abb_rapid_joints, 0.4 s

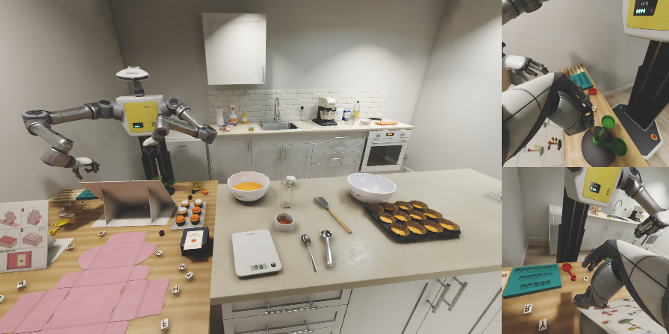R joints 74 61 -81 89 137 -97 -87, 505 -303 256, -37 -14 -92, -66 74 15, 61, tips 12 12 134, 25 89 136, 7 90 135, -11 43 71. L joints 50 41 -38 122 108 -90 -13, 426 63 307, -38 9 -92, 24 97 0, 18, tips 16 -32 133, 26 -66 135, 6 -67 135, -11 -46 60. Torso joints 852. Base. Camera 1845 252 779, -86 29 -41, 32 95 -1
T_ROB_R: MoveAbsJ [73.9,61.4,-81.4,88.7,136.6,-96.6,-87.4], vmax, fine, tool0;
T_ROB_R: g_MoveTo 61.1;
T_ROB_R: Set_thumb [12.3,12.3,134.0];
T_ROB_R: Set_index [25.4,89.5,135.6];
T_ROB_R: Set_middle [6.7,89.8,135.2];
T_ROB_R: Set_ring [-10.6,43.5,71.3];
T_ROB_L: MoveAbsJ [49.6,40.6,-38.1,121.7,107.5,-89.7,-12.6], vmax, fine, tool0;
T_ROB_L: g_MoveTo 17.8;
T_ROB_L: Set_thumb [15.6,-32.2,133.5];
T_ROB_L: Set_index [25.8,-65.7,134.9];
T_ROB_L: Set_middle [5.9,-66.8,134.7];
T_ROB_L: Set_ring [-11.0,-46.2,60.2];
Set_torso [851.6];
Set_base [0.0,0.0,0.0];

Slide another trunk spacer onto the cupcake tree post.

T_ROB_R: MoveAbsJ [70.8,69.9,-81.1,90.6,141.9,-81.8,-74.8], vmax, fine, tool0;
T_ROB_R: Set_thumb [11.8,12.5,133.9];
T_ROB_R: Set_index [25.4,89.6,135.6];
T_ROB_R: Set_middle [6.7,89.9,135.2];
T_ROB_R: Set_ring [-10.6,43.8,70.5];
T_ROB_L: MoveAbsJ [49.5,40.6,-38.2,121.6,107.4,-89.7,-12.7], vmax, fine, tool0;
T_ROB_L: g_MoveTo 3.2;
T_ROB_L: Set_thumb [14.7,-52.5,127.3];
T_ROB_L: Set_index [23.8,-56.6,131.9];
T_ROB_L: Set_middle [5.7,-56.5,130.6];
T_ROB_L: Set_ring [-11.0,-45.9,60.3];
Set_torso [853.3];
Set_base [-0.1,0.1,0.0];
